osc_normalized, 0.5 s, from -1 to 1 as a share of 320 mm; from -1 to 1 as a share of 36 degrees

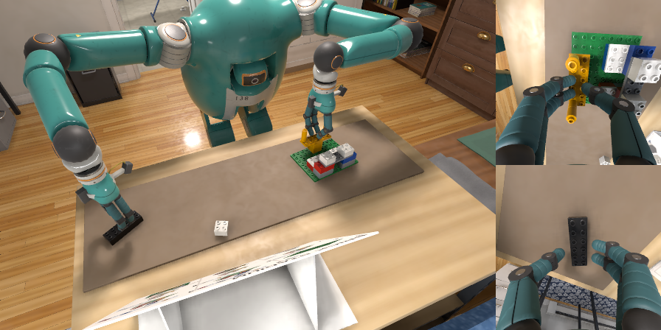R 459 -518 843, 0 0 -100, 89 46 0, 40, tips 0 -29 145, 12 28 146, -12 28 146. L 424 79 863, -1 0 -100, 100 5 -1, 8, tips 0 13 146, 12 -12 147, -12 -12 146. Base. Camera 1004 -380 1436, -67 26 -70, 41 91 -5

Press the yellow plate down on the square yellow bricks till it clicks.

[0.000, 0.000, 0.000, 0.000, 0.000, 0.000, 0.37, 0.000, 0.000, 0.000, 0.000, 0.000, 0.000, 0.000, 0.000, 0.000, -0.001, -0.002, -0.046, 0.000, 0.000, 0.000, 0.87, 0.000, 0.000, 0.000, 0.000, 0.000, 0.000, 0.000, 0.000, 0.000, 0.000, 0.000, 0.000]
